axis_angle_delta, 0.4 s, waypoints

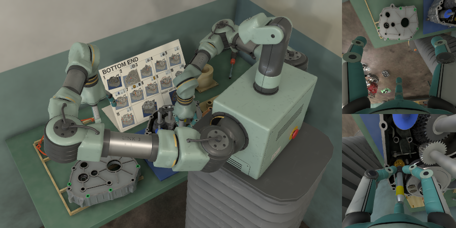R 359 -76 150, 0 0 -100, 39 -92 0, 17, tips 0 -14 146, 14 9 146, -16 10 146. L 465 261 402, 0 0 -100, 0 -100 0, 142, tips 0 82 147, 71 -41 147, -71 -41 147. Base. Camera -295 785 1295, 46 -54 -70, -76 -65 0

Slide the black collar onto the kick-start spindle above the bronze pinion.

right position: 0.0 -0.1 -0.9; rotation: 0.10 -0.99 -0.11 0.2; gripper: 0.2; thumb: 0.0 0.9 -0.4; index: -1.4 -0.6 -0.7; middle: 1.5 -0.7 -0.8
left position: 0.0 0.0 0.0
base: 0.0 0.0 0.0
